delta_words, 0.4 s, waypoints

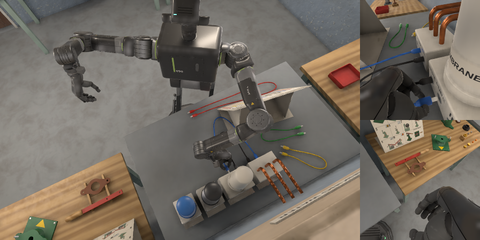R -456 886 548, 45 88 14, -52 39 -76, 28, tips 15 25 124, 21 69 125, 4 68 125, -12 69 122, -28 71 110. L 173 1201 266, 21 87 -44, -86 -5 -51, 4, tips 15 -33 124, 16 -59 126, 7 -45 62, -11 -44 55, -22 -42 50. Base. Camera 2089, -6 91 41, 100 6 0

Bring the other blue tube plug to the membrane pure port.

R right 0 tipaway 0 open 1t500500500i500500500m500500500r500500500l500500500 L right 4 near 8 tipaway 0 close 4t502479493i504523491m500500500r500500500l501500500 B500500500
